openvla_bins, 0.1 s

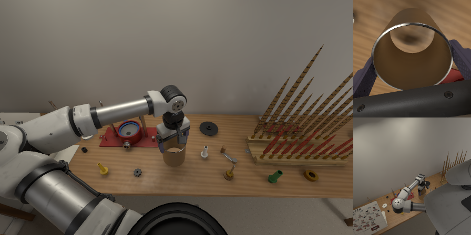R -11 104 577, 0 71 71, -85 38 -37, 99. Base. Camera 618, 0 -71 -70

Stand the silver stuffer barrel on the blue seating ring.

111 122 126 128 124 124 207 128 128 128
